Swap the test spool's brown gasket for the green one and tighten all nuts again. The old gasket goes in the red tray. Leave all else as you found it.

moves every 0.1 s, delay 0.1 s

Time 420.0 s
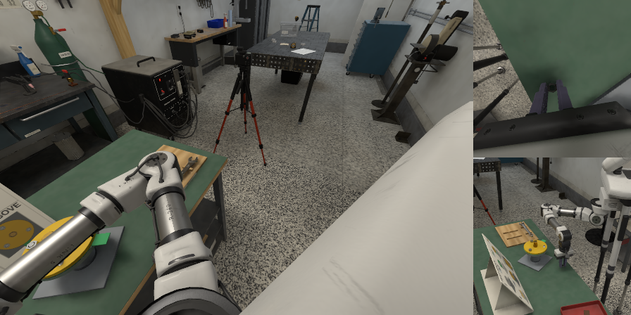C543 R403636251500600500410500544018e451580329

R497463517500467499500
R495466522500458499500
R495468525500454500500e519474506
R495469525500453500500e519472505
R495470525500452500500e519470503
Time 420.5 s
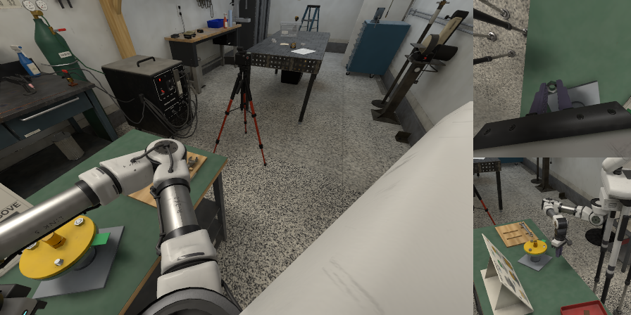C543 R401618262500600500402500478018e460569332

R495471525500452499500e515480502
R495475525500452499500e516480502
R495482524500452500500e517480501
R495486524500452500500e515485501
R495487524500453500500e512489500
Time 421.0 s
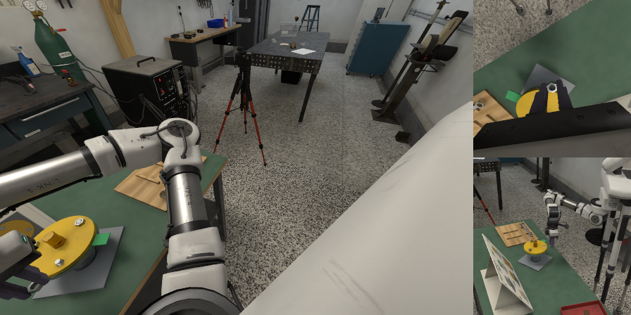C543 R398605275500600500454500411018e468559333

R495489523500457500500e511490500
R496492520500462500500e508497501
R497499515500472500500
R498505509500482500500
R499506504
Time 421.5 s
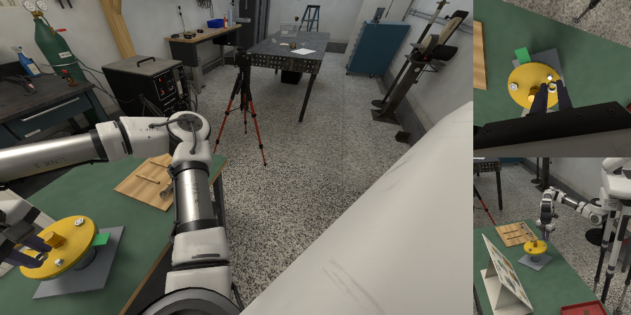C543 R396601285500600500518500402018e472559333

R500503501501498500500
hold
hold
hold
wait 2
R500509500
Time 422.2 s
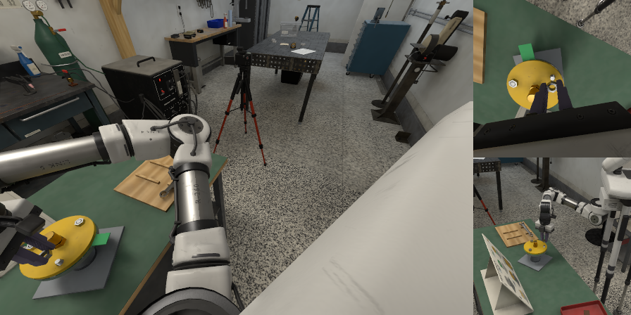C543 R396603286500600500522500402018e471560333

R500518500
R500519500
R499514500
R500510499
R500507499
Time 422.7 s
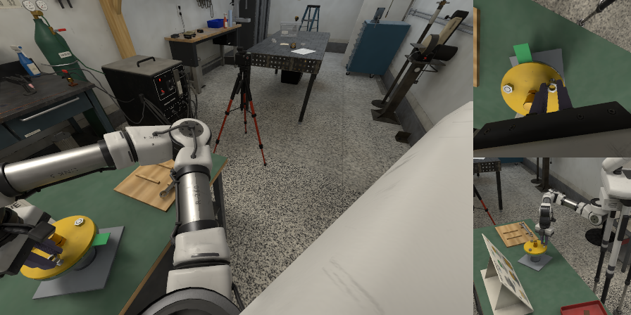C543 R396610286500600500522500402018e472563334

R500504500
hold
hold
hold
R499500500500524500500
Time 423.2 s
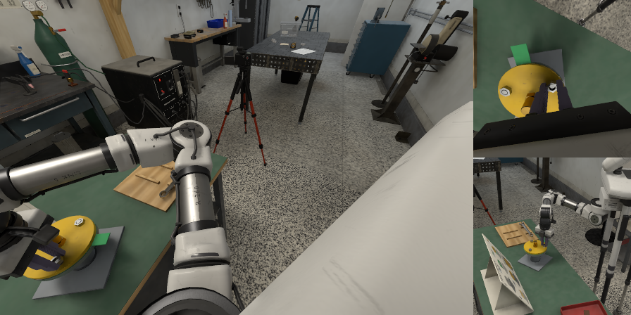C543 R396611286500600500522500402018e472564334

R499500500500549500500
R499500500500561501500
R499500500500561501500
R499499500500561500500
R499499500500562500500
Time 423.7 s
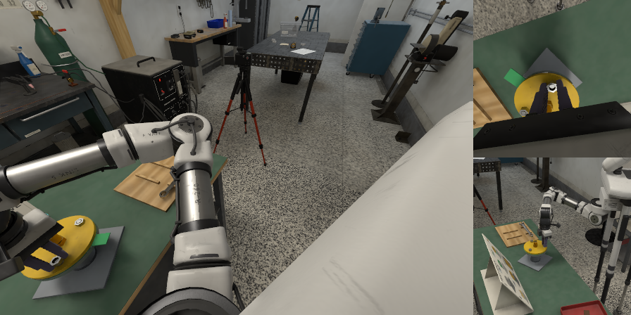C543 R396611285500600500430500429018e473556333

R499500501501562500500
R499500501501561500500
R499500501501561500500
R500499501501561500500e502495499
R500499501501561500500
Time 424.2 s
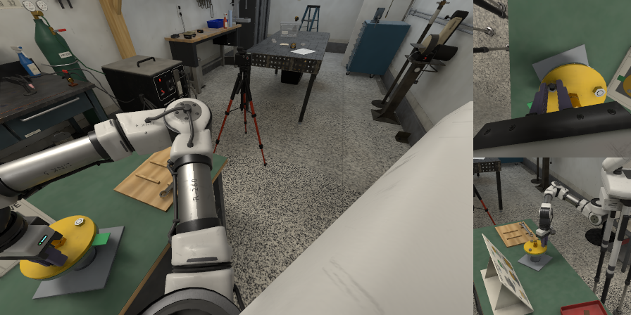C543 R396611286500600500402500521018e474549331

R500499501501561500500e500503501
R500499500501561500500e499500500
R500499500501561500500e500497499
R501499500501561500500e500499500
R501499500500561500500
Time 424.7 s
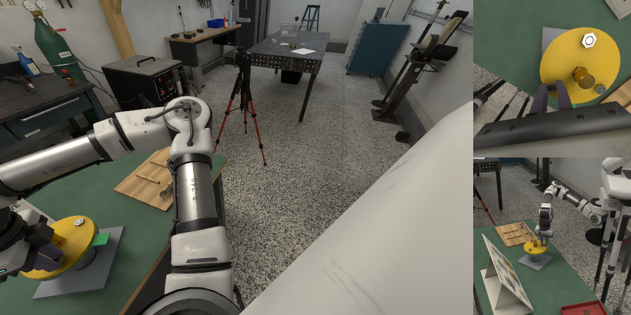C543 R396611286500600500476500597018e475548331

R501499500500561500500e501502501
R501499500501561500500e500500500
R501499500500561500500e499502500
R501499499500561500500e500500500
R500499499500561499500e499500500
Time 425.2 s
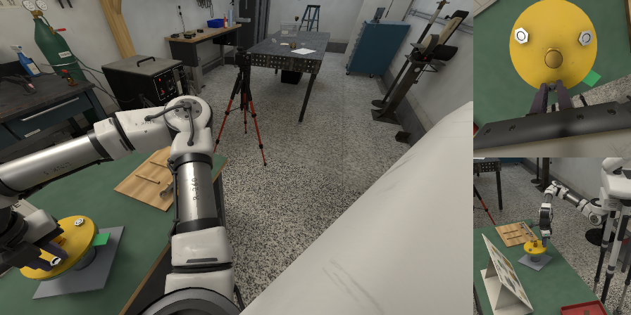C543 R396612286499600500583500556018e475548331

R500499499500561500500e499501500
R500499499500561500500
R500499499500557500511
R500499499500537500500
Re499498499
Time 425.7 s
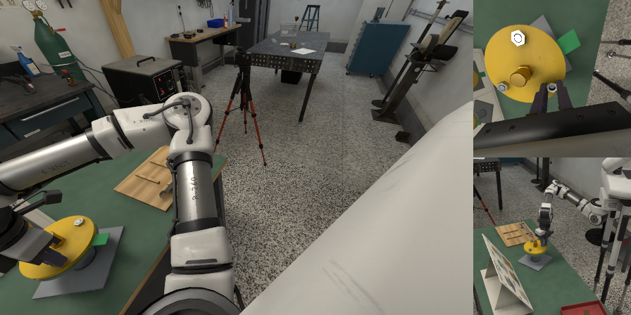C543 R396611286500600500594500466021e475544329

R500500500
R500501500500500500500
hold
R500500500
hold
hold
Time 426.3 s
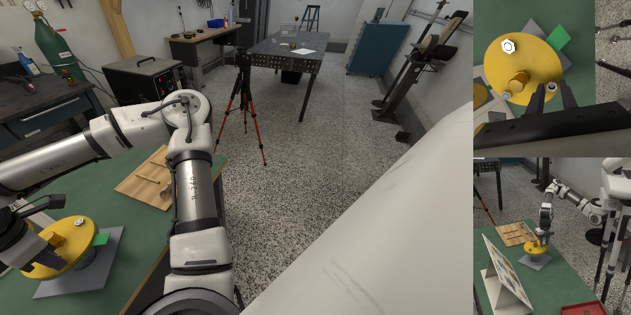C543 R396611286500600500592500461029e475545330

hold
R500500500500476500500
R500500500500452500500
R500501500500441500500
R500500500500440500500
R500500500500440499500
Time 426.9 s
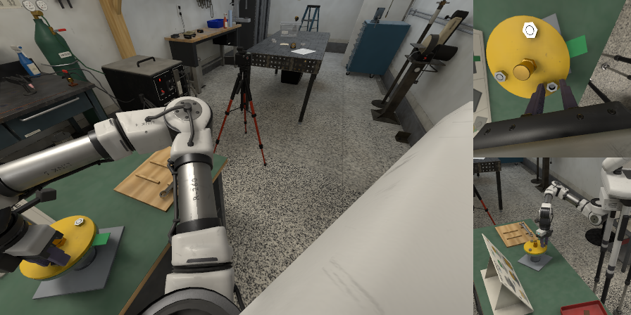C543 R396612286500600500597500526029e474552332

R500500500500440500500e496521505
R500500500500440500500
R500500500500440500500
R500500500500440500500
R500500500500440500500
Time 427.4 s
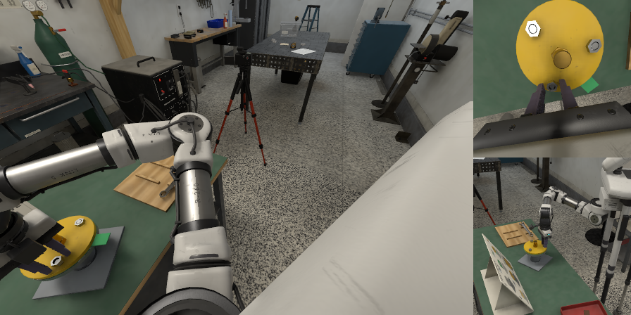C543 R396612286500600500511500599029e472561334

R500500500500440500500
R500500501500440500500
R500500500500440499500e499505501
R500501500500441499500e500498500
R500500500500441500500
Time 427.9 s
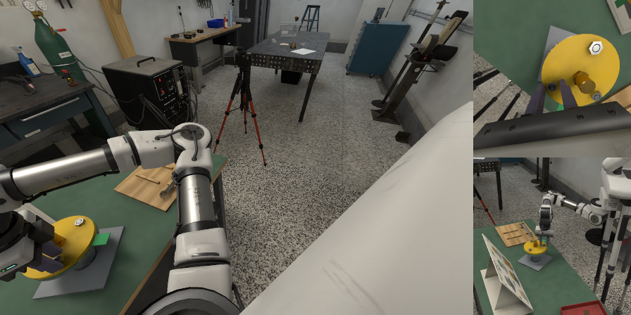C543 R396612286500600500423500564029e471565334

R500500500499440500500
R500500500499440500500e500497499
R499500500500440500500
R500500500500440500500
R500500499500440500500e500499500
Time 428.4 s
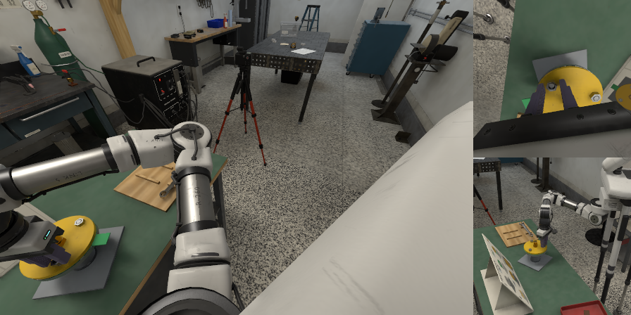C543 R396612286500600500408500462029e471567335

R500500500500440500500e502491499
R501500500500440500500
R500500500500440499500
R499500501500444500487
R500500500500465500500
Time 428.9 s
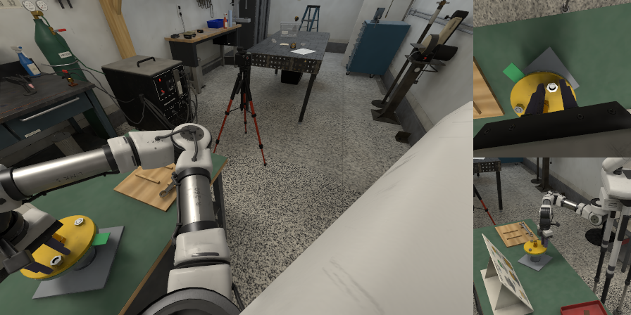C543 R396611286500600500491500400029e471568335

R501500500500487500500
hold
hold
R500500500500500500500
R500500500500500500497
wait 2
R500500500500525500500
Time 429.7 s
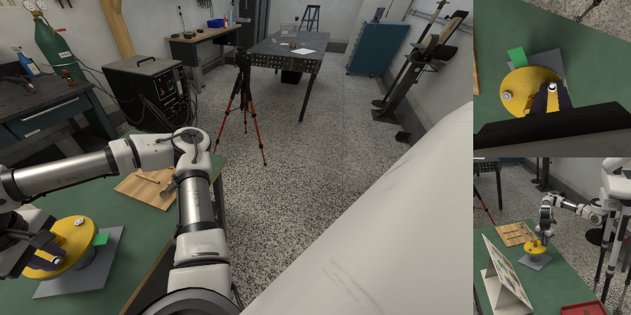C543 R396611286500600500512500401018e471569335

R500500500500549500500
R500500500500560500500
R500500500500561500500
R500500500500561500500
R500500500500561500500
